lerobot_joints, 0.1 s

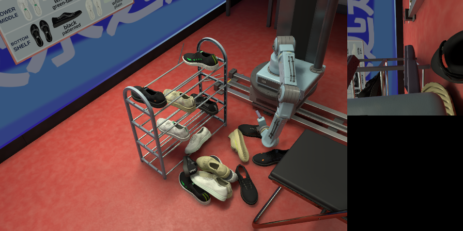R joints -33 93 -12 87 -42 98 32, 344 36 126, -66 -74 -10, -14 26 -96, 72. Torso joints 9. Base. Camera 1731 731 1593, -50 -54 -67, -66 74 -10
{"j1.pos": -33.2, "j2.pos": 93.0, "j3.pos": -12.2, "j4.pos": 86.8, "j5.pos": -42.5, "j6.pos": 97.8, "j7.pos": 32.0, "grip.pos": 100, "t1.pos": 8.8, "forward.pos": 0.0, "left.pos": 0.0, "turn_left.pos": 0.0}

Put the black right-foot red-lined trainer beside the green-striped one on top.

{"j1.pos": -37.0, "j2.pos": 93.1, "j3.pos": -9.7, "j4.pos": 88.4, "j5.pos": -49.0, "j6.pos": 100.8, "j7.pos": 22.0, "grip.pos": 100, "t1.pos": 8.8, "forward.pos": 0.0, "left.pos": -0.1, "turn_left.pos": 0.0}
